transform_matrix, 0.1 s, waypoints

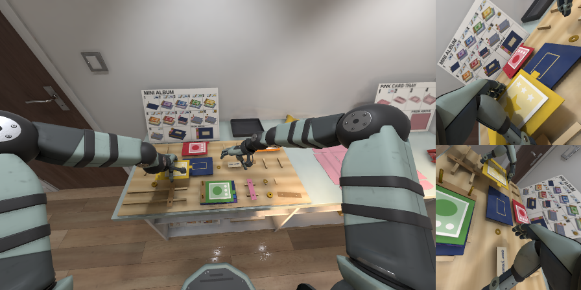R 553 -102 69, -6 -1 -100, 61 79 -5, 81, tips 13 -24 96, 18 102 96, 3 102 97, -10 103 94. L 531 170 75, 2 1 -100, -100 -1 -2, 81, tips 13 18 99, 18 -92 103, 4 -88 105, -10 -90 102. Base. Camera 137 -5 615, 70 -4 -71, -6 -100 0
right matrix: -0.790 0.610 -0.064 0.553 0.612 0.791 -0.008 -0.102 0.046 -0.046 -0.998 0.069; gripper: 0.081; thumb: 0.013 -0.024 0.096; index: 0.018 0.102 0.096; middle: 0.003 0.102 0.097; ring: -0.010 0.103 0.094
left matrix: 0.012 -1.000 0.015 0.531 -1.000 -0.012 0.012 0.170 -0.012 -0.015 -1.000 0.075; gripper: 0.081; thumb: 0.013 0.018 0.099; index: 0.018 -0.092 0.103; middle: 0.004 -0.088 0.105; ring: -0.010 -0.090 0.102
base: 0.000 0.000 0.000

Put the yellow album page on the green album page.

right matrix: -0.526 0.850 -0.036 0.619 0.850 0.527 0.010 -0.186 0.027 -0.026 -0.999 0.069; thumb: 0.013 -0.024 0.095; index: 0.018 0.103 0.096
left matrix: 0.012 -1.000 0.013 0.486 -1.000 -0.012 0.007 0.073 -0.007 -0.014 -1.000 0.075; thumb: 0.013 0.014 0.101; index: 0.018 -0.088 0.103; middle: 0.004 -0.082 0.106; ring: -0.010 -0.087 0.103
base: 0.001 -0.001 0.001
